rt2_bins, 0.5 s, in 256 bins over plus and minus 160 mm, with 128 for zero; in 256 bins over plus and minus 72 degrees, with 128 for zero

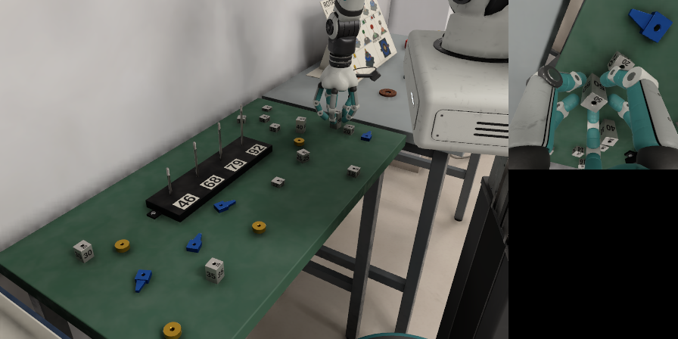R 289 -448 37, 0 0 -100, 69 72 0, 41, tips 0 -28 147, 27 -8 146, 17 23 146, -17 23 146, -27 -9 147. Base. Camera 240 763 599, 20 -83 -53, -97 -22 -2

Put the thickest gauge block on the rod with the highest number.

0 128 128 128 128 128 128 214 128 135 128 122 130 128 125 124 128 131 124 128 135 130 128 128 128 128
